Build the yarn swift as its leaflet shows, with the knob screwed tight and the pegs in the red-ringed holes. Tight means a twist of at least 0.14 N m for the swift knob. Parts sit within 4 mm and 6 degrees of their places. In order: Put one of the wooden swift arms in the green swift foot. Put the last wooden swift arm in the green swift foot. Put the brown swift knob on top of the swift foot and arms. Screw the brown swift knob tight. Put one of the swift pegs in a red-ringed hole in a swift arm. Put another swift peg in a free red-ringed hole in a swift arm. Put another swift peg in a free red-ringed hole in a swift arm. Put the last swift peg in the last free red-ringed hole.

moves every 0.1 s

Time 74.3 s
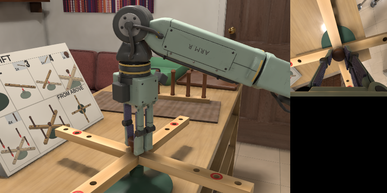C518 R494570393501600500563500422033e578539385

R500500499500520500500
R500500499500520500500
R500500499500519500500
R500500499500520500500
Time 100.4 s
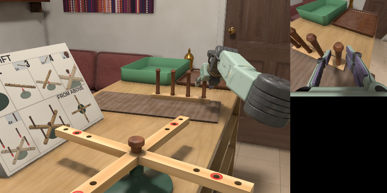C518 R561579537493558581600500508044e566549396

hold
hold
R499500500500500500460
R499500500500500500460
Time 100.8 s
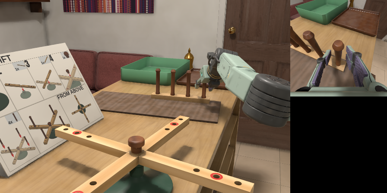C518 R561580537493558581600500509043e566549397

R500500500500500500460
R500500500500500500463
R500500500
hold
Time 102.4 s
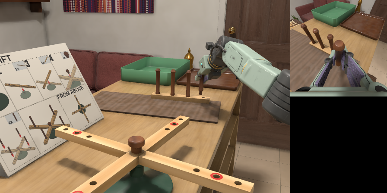C518 R554568524482558580597500522013e573545388

R474491450500485500500
R474491450500486499500
R474491450500486499500
R474491450500485500500
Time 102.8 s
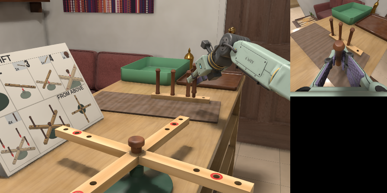C518 R543564503466558574591499542013e588547374

R474491450499485500500
R474491450499485500500
R473491449500485500500
R475492451500486500500
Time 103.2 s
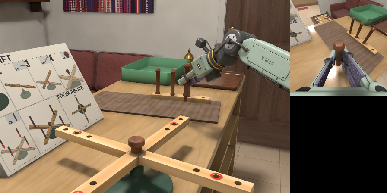C518 R532561482451558566580499560013e601548365

R475491451499486500500e528495489
R475491451499486500500
R475491450500485500500
R474492449500485500500
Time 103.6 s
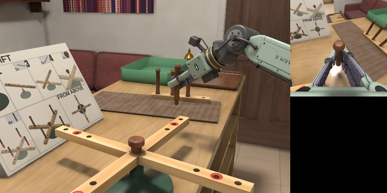C518 R521557462439558554566499575013e612547361

R474491449500485500500
R475491449499485500500e513500496
R475491450500485500500e505508497
R475491451500485500500e500513497
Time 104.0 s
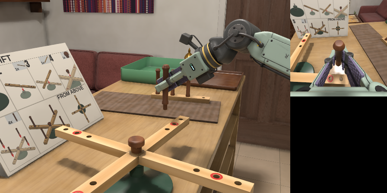C518 R511553441430558541549499587013e617548359

R475491451500485500500e500506499
R475491450499485501500e499503500
R475491449499485501500e499501500
R475492449500485500500
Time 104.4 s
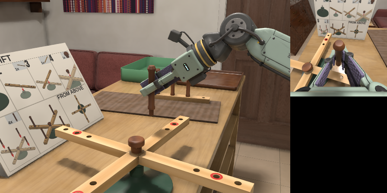C518 R500550420422558525531500595013e617551359

R474493449500484500500
R475494449500484500500
R475494450499483501500
R475496448499483501500
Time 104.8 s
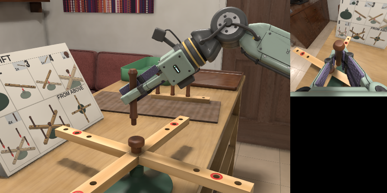C518 R490547399419558507508500600013e615547360

R475497449499483500500
R475499449500482500500
R475500449500481501500
R475501449499481501500
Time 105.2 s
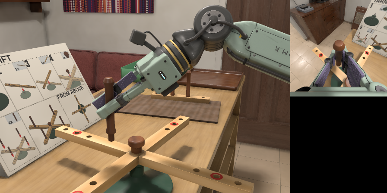C518 R479547378420558486483499599013e610544362

R476501450499481500500
R476502451500481500500
R478507455500483501500
R482513464499486501500
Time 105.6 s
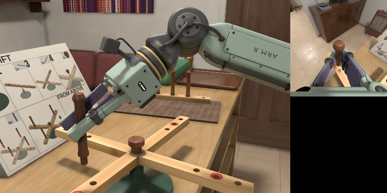C518 R470549358426558467459499591013e601541367

R489519478499491501500
R495521491499496500500
R498516498
R499506501500500500500
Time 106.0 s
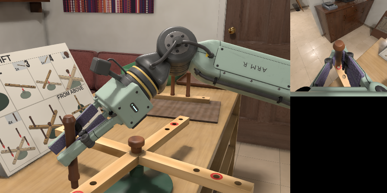C518 R467556354428558462454500589013e599544368

hold
hold
hold
R501502501
R502504501501500501500
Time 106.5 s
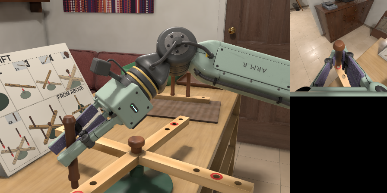C518 R468556355428558463454500589013e599544368

R502505501
R500505501
R500506500
R500507500
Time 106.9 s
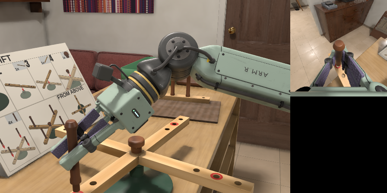C518 R468558355427558463454498589013e599546367

R500506500
R500505500
R500505499
R500506499
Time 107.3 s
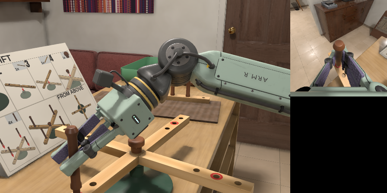C518 R468561355427558463454499589013e600547366

R500506500
R500506501
R500506500
R500506500
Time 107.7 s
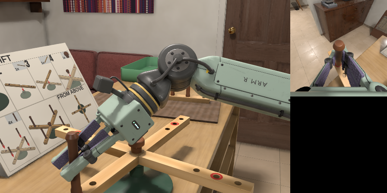C518 R468563355427558463454498589013e600548366

hold
hold
hold
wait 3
R501500499
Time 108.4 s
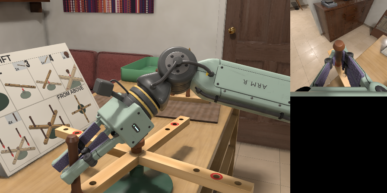C518 R468564355427558463454499589013e600549366

hold
hold
hold
R500500501500500500530
hold
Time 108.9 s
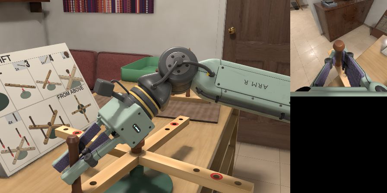C518 R468564355427558463454498589014e600549366

hold
hold
hold
hold
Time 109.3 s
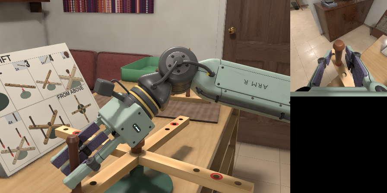C518 R468564355427558463454498589044e600549366

R501499501
R510492505
R521485511
R531479518
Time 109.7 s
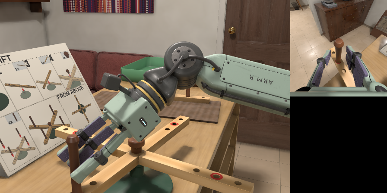C518 R472561357427558463454499589044e604547364

R534478524500501500500e527483494
R532482533500504500500e527484495
R529489542500507499500
R525495549500510499500
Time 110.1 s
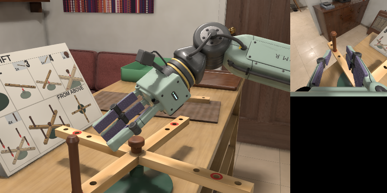C518 R486554370425557466459499591044e614541362

R522499551500511499500e509508495
R520501551501511499500e503518494
R519501552501511499500e499516496
R520500553500512500500e499514497
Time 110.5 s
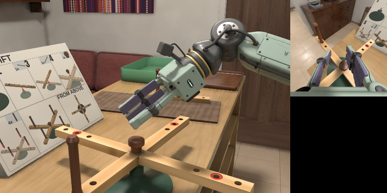C518 R495553390421558478473499596044e617546360

R521500554500512500500
R520501553501511500500
R520500553501511499500
R520500553500512499500
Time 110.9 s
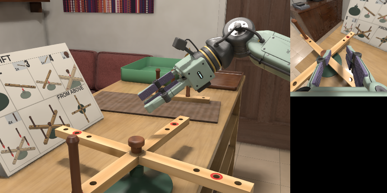C518 R503553412419557491488499599044e616548360

R520500552500512500500
R521501554500512500500
R520501552500511499500e489492505
R520500552500511499500
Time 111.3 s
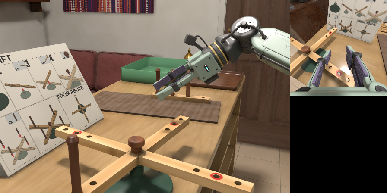C518 R512554433418557504504500600044e613546361

R521500551500511500500
R521500551501512500500
R521500552501512500500
R520500552500512500500e474496513
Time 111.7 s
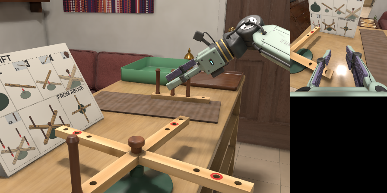C518 R521553455420557517520499598044e605543365

R520500551500511500500e471497515
R521500552500511499500e471494516
R521500552500511499500e473488519
R521500551500512500500
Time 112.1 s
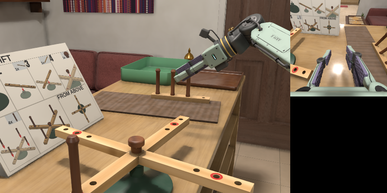C518 R530553476424558529535500594044e594539372

R521500551500512500500
R521500552500511500500
R521500552500511500500
R520500551501511500500
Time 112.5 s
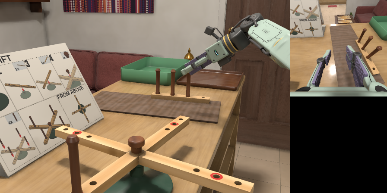C518 R539553497429558540549500587044e583533383

R521500552501512500500e469497535
R521500552500512500500e465504539
R521501551500512500500e469502541
R519502549500511500500e475499540
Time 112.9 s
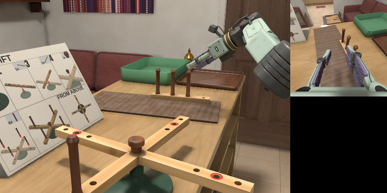C518 R548554518437558551563500578044e570533399

R517505548501510500500e472510542
R509512535501507500500e477517532
R500517521e486514518
R498512509500501500500
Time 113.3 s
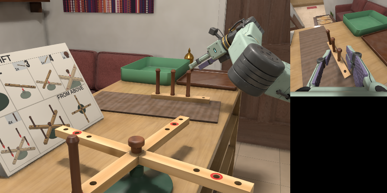C518 R552558533442558557570500571044e561536413

hold
hold
hold
hold
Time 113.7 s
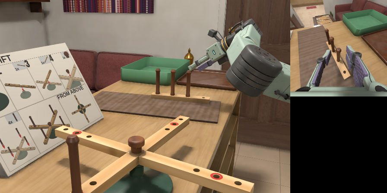C518 R552559534442558558571500571044e561537413

R496510503
R492520507
R489530510
R488533512
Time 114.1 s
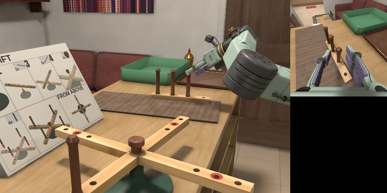C518 R549566537442558558570500571044e559540415

R489532511
R491527509
R493521507
R494517506
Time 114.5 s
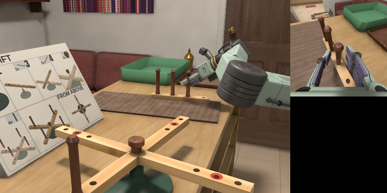C518 R545578541442558558571500571044e556546418

R496509503
hold
hold
R501500500500500500460
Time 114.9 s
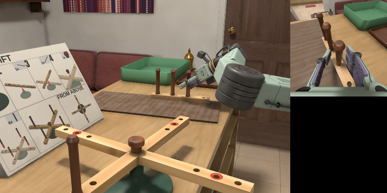C518 R544580541442558558571500571044e556548419

R500500500500500500460
R500500500500500500460
R500500500500500500462
hold
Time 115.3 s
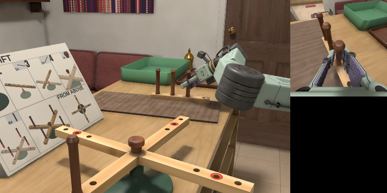C518 R544580541442558558571500571017e556548419

hold
hold
hold
hold
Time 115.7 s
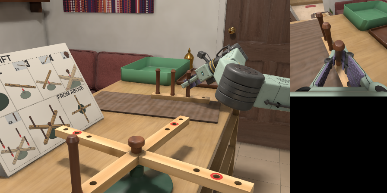C518 R544580541442558558571500571014e556548419

hold
hold
hold
R500486500
R498473497
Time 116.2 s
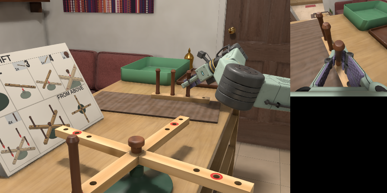C518 R544578541442558558570500571014e556547419

R488471483500497500500e510484485
R477480468500493500500
R470486458500491500500
R467489455500490500500
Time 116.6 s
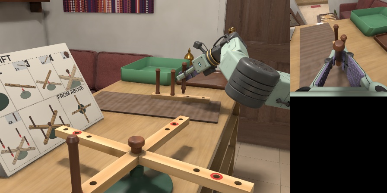C518 R536569530438558553565499576014e561543409

R466491454500490501500
R466492453500490500500
R466492452499489500500
R467492453499489500500e518499474
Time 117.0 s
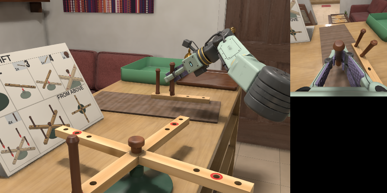C518 R522565511431558544554500584014e567545395

R467491453500489500500e519499475
R467491452500490500500e519501476
R467491453500490500500e516502481
R466491453500490501500e516500483
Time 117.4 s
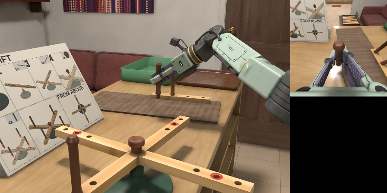C518 R508562492426558533541500591014e575546386

R466491452500489501500e514502485
R466492452500489500500e512501488
R466491452500489500500
R466491452499490500500
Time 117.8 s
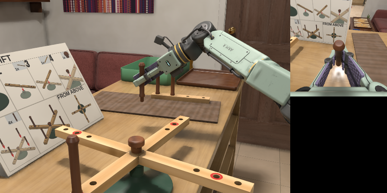C518 R494558473422558522527500596014e580546380

R467492452499490500500
R468492454500490500500
R467491452500489501500
R467491452500489501500
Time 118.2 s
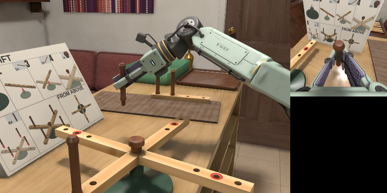C518 R480554453419558510513500599014e582546378

R467491453500489501500
R467491453500490500500
R467491453499490500500
R468492454499490501500
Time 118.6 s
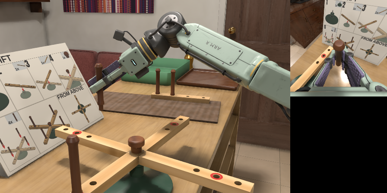C518 R466551434419559499498500600014e581545380

R470496457500490501500
R474503463500491501500
R483513476
R492519490499498501500
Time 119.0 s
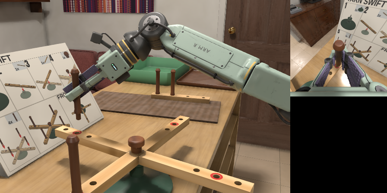C518 R456552418419558490487500599014e579546382

R498514498
hold
hold
R500500500
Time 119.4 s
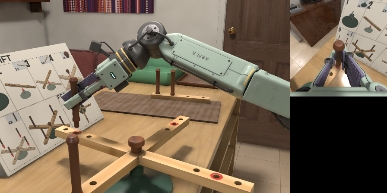C518 R455556418419558489486500599014e579548381

R499502499501500500500
R499504499502500500500
R499506499
R500506500
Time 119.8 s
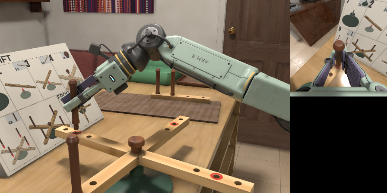C518 R455558417419558490487499599014e579549381

R500506500
R500506500
R500506499
R500506500
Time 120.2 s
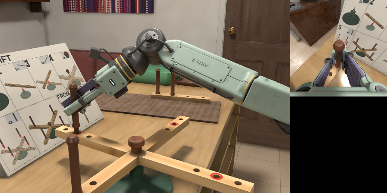C518 R455560417419558490486499599014e579550380

R500506500
R500506500
R500505500
R500505500
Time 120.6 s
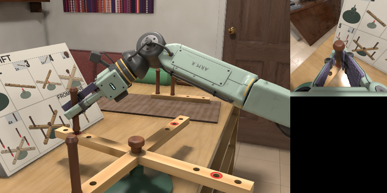C518 R455562417419558490486499599014e579552380

R500506500
R500506500
hold
hold
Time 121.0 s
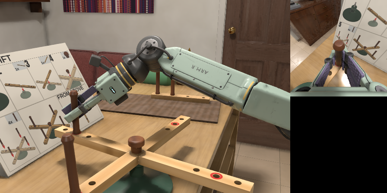C518 R455564417419558490487499599014e579553379

hold
hold
hold
hold
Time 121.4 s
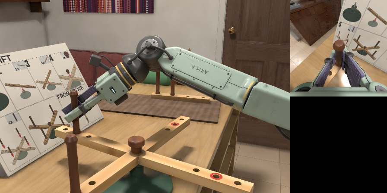C518 R455564417419558490486499599014e579553379

hold
hold
R500500500500500500530
hold
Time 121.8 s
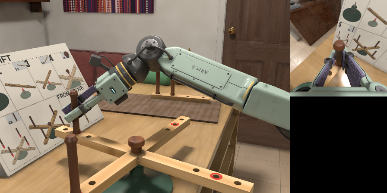C518 R455564417419558490486499599017e579553379

hold
hold
hold
hold
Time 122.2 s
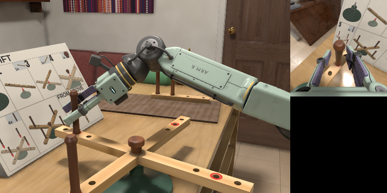C518 R455564417419558490486499599044e579553379

hold
hold
R506497501
R518489503e512490492
R530481506
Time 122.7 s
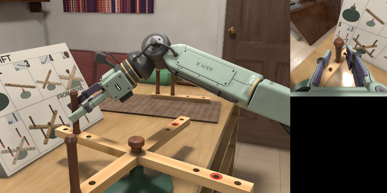C518 R460561418419558490487499599044e581551378

R539476510
R541480518500503499500
R538486532500506499500
R533493543500509499500
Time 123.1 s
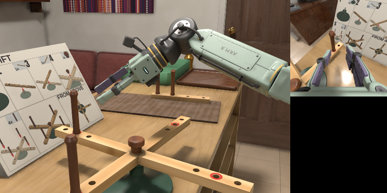C518 R476554428418558494492499600044e589546373

R531498550500510499500
R529500551499511499500
R528500552500511499500
R528500553500511499500
